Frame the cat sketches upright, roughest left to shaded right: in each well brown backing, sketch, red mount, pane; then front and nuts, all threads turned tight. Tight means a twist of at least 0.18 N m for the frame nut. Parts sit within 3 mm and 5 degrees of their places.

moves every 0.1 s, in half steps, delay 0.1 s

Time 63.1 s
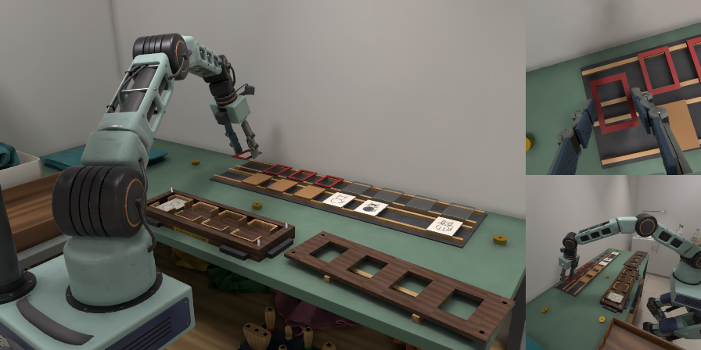C519 R485603603525592531579499439055e450518498

R440496405497500501500
R441500408
R441504408
R441504408
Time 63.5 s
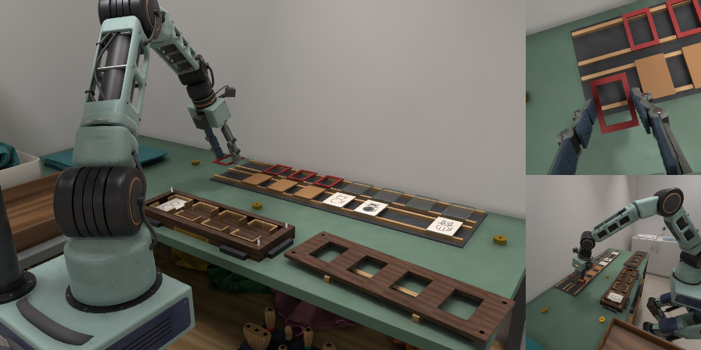C519 R472601583524592531579500439055e441499483

R442502406
R441502408
R443502409
R443502409
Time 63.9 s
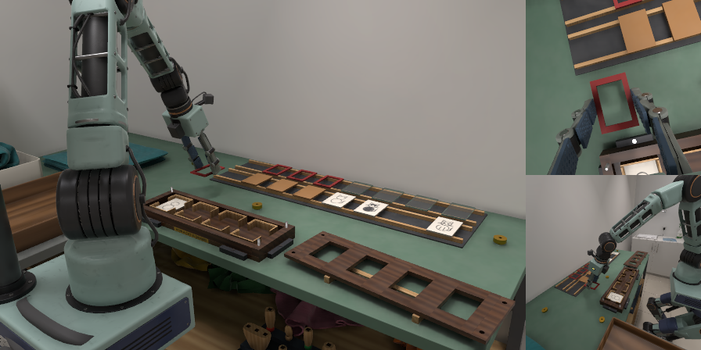C519 R459601563524592531579500439055e434488469

R441500408499500502500
R443504413
R444512416
R459524437
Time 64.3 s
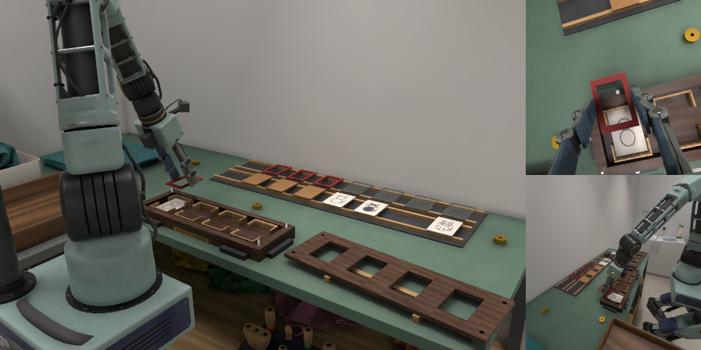C519 R446601543524592532579501439055e430481453

R478534465
R492530488
R497514497
hold
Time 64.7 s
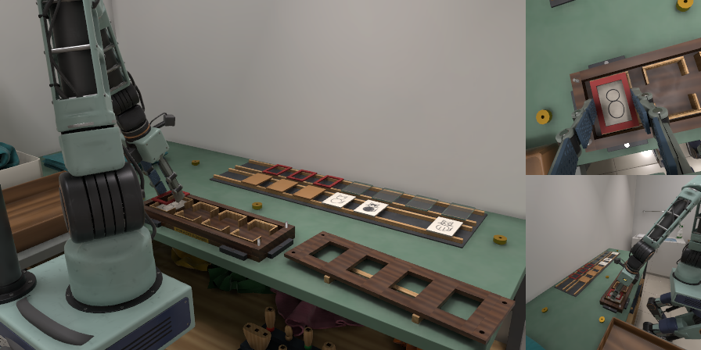C519 R440607534524592531579500439055e427480451

hold
hold
R500502500
R502508501498500499500
R502512501
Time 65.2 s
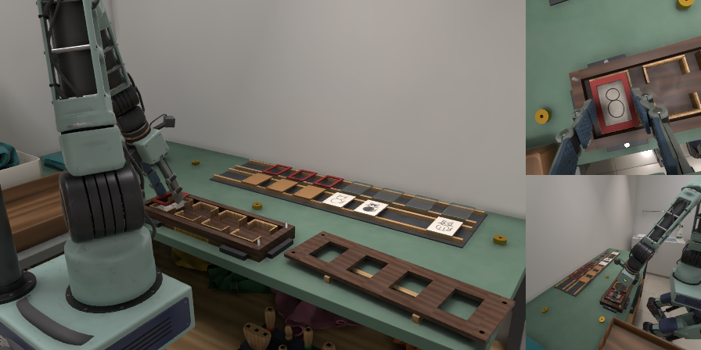C519 R440608534524592531579500439055e427480451

R501512503
R500510500
R500510500
R500512500
